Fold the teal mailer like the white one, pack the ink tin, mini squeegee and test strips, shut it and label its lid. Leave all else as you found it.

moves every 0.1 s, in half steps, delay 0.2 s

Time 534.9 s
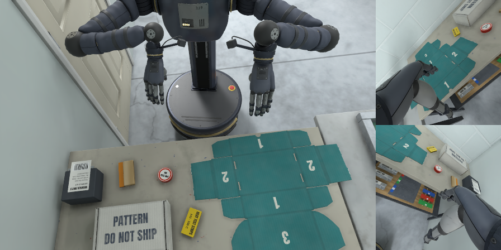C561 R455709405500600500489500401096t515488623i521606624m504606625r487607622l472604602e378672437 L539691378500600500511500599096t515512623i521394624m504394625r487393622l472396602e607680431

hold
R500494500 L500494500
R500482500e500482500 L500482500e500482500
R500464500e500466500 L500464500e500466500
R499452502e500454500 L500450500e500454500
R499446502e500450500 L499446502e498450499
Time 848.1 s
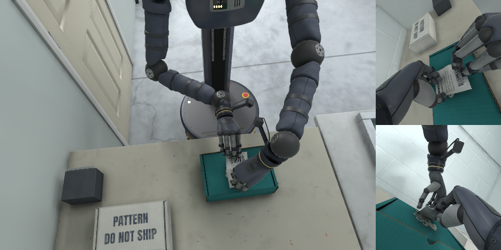C561 R522709333510552415506414449000t515539624i521549625m503551624r488547620l473549609e447707430 L527715316508600504592491538028t515474624i521432626m504431626r487431621l473429609e577659393

L502510501
Lm500499500
Rt501511496i500493497m501497498 Li500498500
Rt501509497i500495498m501498499 Lm500498500
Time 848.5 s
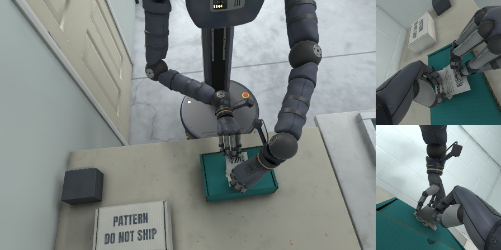C561 R522709333510552415506414449000t515539624i521549625m504550624r488547620l473549609e448707430 L527716316507600503592492538026t515474624i521433625m504433625r487431621l473429609e576659393

Rt500503499i500498499m500499499 Li500497501m500498501
Rt500499500i500501500m499501500r500501500l500501500 Lm500497501
Rt500498500i500503501m499503500r500503500l500503500 Li500496501
Rt500498500i500506502m500504501r500504500l500504500 Lm500497501
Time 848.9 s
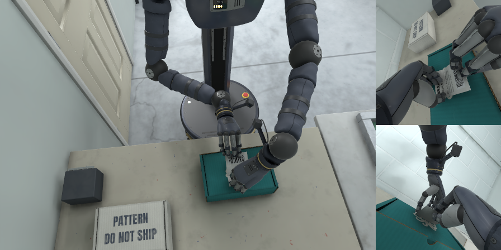C561 R522708333510552415506414449000t515537624i521548625m504550624r488547620l473549609e448707430 L527716316507600503592492538026t515474624i521433625m504433625r487431621l473429609e576660393

Rt500497499i500508501m500505500r500505500l500505500
Rt500488500i499517501m500513501r500517501l499515500 Li500496501
Rt501486500i500516501m500513501r500515501l500516500
Rt501487500i500509498r500512501 Lm500497502
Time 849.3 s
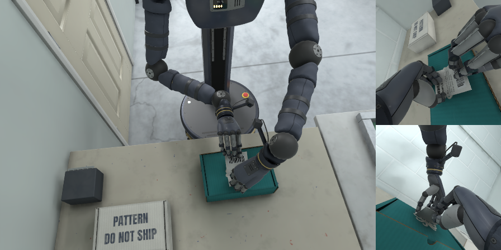C561 R522708333510552415506414449010t514531624i521556627m503557624r488555621l472556609e448707430 L527716316507600503592492538027t515474624i521433625m504432625r487431621l473429609e576660393

Rt501491499i500505498r500505500l500506500 Li500495501
Ri500502499l500503500
Rt501498500
Rt500501500
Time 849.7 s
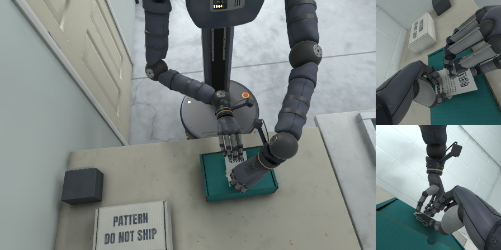C561 R522708333510552415506414449034t515518624i521567625m503567625r488567621l472569609e447707430 L527716316507600503592492538027t515474624i521432625m504432625r487431621l473429609e576660393

Rt500502500
R500500500500500500500t500504500
Rt500504501 L502508501501500498500
Rt500504501
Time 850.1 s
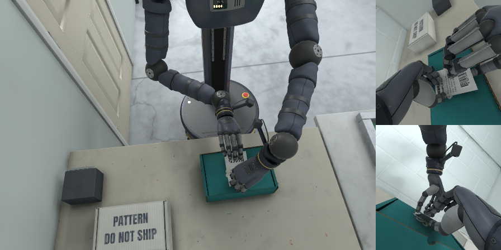C561 R522708333510551415506414449033t515519624i521567626m503567625r488567621l472570609e447707430 L527716316507600503592492538028t515474624i521432625m504432625r487431621l473429609e576660393

Rt501503501
Rt501503500
hold
Li501496501m500496501
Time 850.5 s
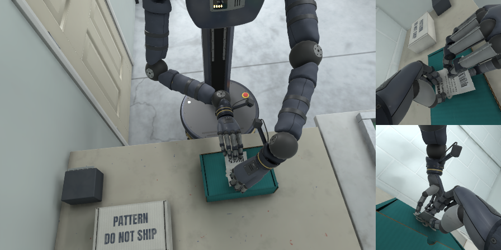C561 R522708333510551415506414449029t515523625i521567626m503567625r488567621l472570609e447707430 L527715316508600503592492538028t515474624i521431625m504432625r487431621l473429609e576660393

hold
hold
L502510501
hold
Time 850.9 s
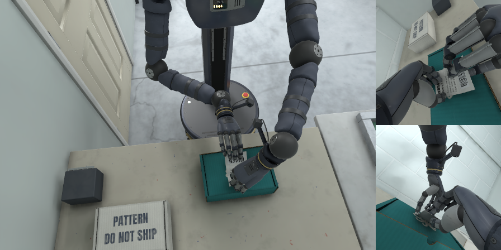C561 R522708333510551415506414449028t515524624i521567626m503567625r488567621l472570609e447707430 L527715316508600503592492538028t515474624i521431625m504431625r487431621l473429609e576660393

Li500497501
R500502500
R499502509
R497502522t500499500 Lm499498501
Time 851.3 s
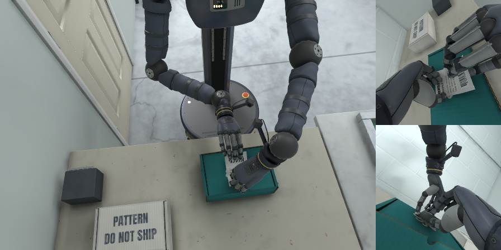C561 R522708333510551415506414449028t515524624i521567626m503567625r488567621l472570609e447707430 L527715316507600503592492538028t515474624i521431626m504431625r487431621l473429609e576660393

R495498535507500500500
R488492545513500502500
R477486545518500502500
R462484537521500502500t500501500 Lm500499501
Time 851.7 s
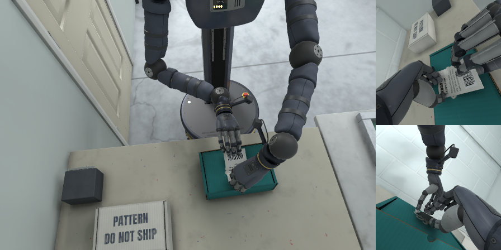C561 R521708339510555417506417445029t515523625i521567626m503567625r488567621l472570609e445708434 L527715316507600503592492538028t515474624i522432626m503431626r487431621l473429609e576660393

R443482517518500502500t500503500 Li499496500
R428480499513500502500
R419478491512500501500 Lm501500500
R419476491512500501500 Lm501500500
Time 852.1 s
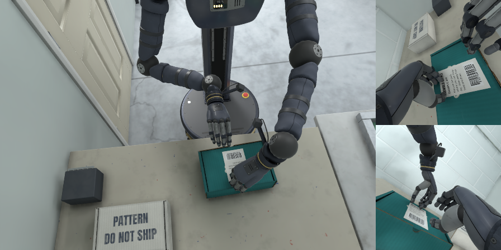C561 R510705344509565425508424435027t515525625i521567626m504567625r488567621l472570609e434706437 L527715316507600503592492538029t515474624i521431625m504430626r487431621l473429609e576660393

R421476492511500502500
R421476492511500502500 Lm500500501
R421476492511500502500 Li500498501
R426478491509500501500 Lm500501501
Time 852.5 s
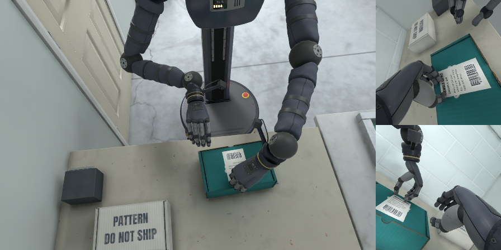C561 R492700343509571430509430430026t515526625i521567626m504567625r488567621l472570609e418697437 L527715316507600503592492538029t515474624i521431625m504431625r487431621l473429609e576660393

R453488494507502500500
hold
hold
Li501498500m500500499
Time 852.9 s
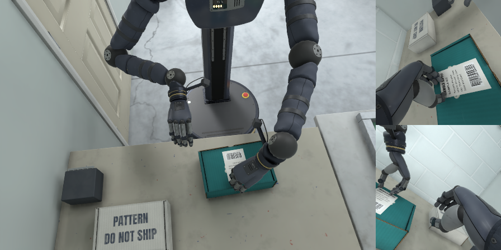C561 R482697342508574434508433426026t515526625i521567626m504567625r488567621l472570609e409690437 L526715316507600503592492538028t515474624i521431626m504432626r487431621l473429609e576660393

hold
R499500497
L505502503
L504486508
L501478520501498498500
